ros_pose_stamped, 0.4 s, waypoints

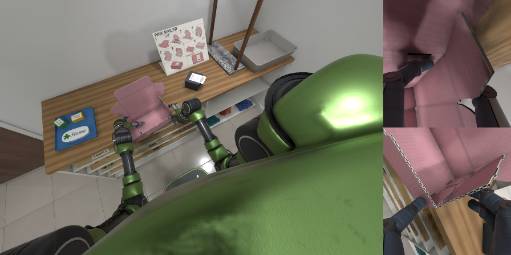R 539 -134 884, 78 25 -57, 63 -31 72, 64, tips 0 -42 145, 12 37 146, -12 40 146. L 652 114 835, 61 -42 -68, 76 56 33, 42, tips 0 9 148, 12 -29 147, -12 -72 149. Base. Camera 84 -31 1594, 38 -21 -90, -48 -87 0
right_pose: {position: {x: 0.5389, y: -0.1341, z: 0.8841}, orientation: {x: 0.684, y: 0.564, z: 0.430, w: 0.170}}
right_gripper: {position: 0.0637}
right_thumb: {thumb_x: 0.0000, thumb_y: -0.0422, thumb_z: 0.1453}
right_index: {index_x: 0.0115, index_y: 0.0375, index_z: 0.1462}
right_middle: {middle_x: -0.0115, middle_y: 0.0397, middle_z: 0.1465}
left_pose: {position: {x: 0.6520, y: 0.1139, z: 0.8347}, orientation: {x: 0.467, y: 0.788, z: -0.028, w: 0.402}}
left_gripper: {position: 0.0422}
left_thumb: {thumb_x: 0.0000, thumb_y: 0.0089, thumb_z: 0.1476}
left_index: {index_x: 0.0115, index_y: -0.0287, index_z: 0.1472}
left_middle: {middle_x: -0.0115, middle_y: -0.0719, middle_z: 0.1486}
base: {forward: 0.0000, left: 0.0000, turn_left: 0.000}

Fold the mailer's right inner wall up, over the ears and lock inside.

right_pose: {position: {x: 0.5439, y: -0.1209, z: 0.8861}, orientation: {x: 0.619, y: 0.636, z: 0.395, w: 0.238}}
right_gripper: {position: 0.0621}
right_thumb: {thumb_x: 0.0000, thumb_y: -0.0391, thumb_z: 0.1453}
right_index: {index_x: 0.0115, index_y: 0.0393, index_z: 0.1466}
right_middle: {middle_x: -0.0115, middle_y: 0.0401, middle_z: 0.1465}
left_pose: {position: {x: 0.6511, y: 0.1166, z: 0.8261}, orientation: {x: 0.471, y: 0.786, z: -0.017, w: 0.400}}
left_gripper: {position: 0.0401}
left_thumb: {thumb_x: 0.0000, thumb_y: 0.0047, thumb_z: 0.1460}
left_index: {index_x: 0.0115, index_y: -0.0371, index_z: 0.1493}
left_middle: {middle_x: -0.0115, middle_y: -0.0679, middle_z: 0.1501}
base: {forward: -0.0001, left: 0.0000, turn_left: 0.000}
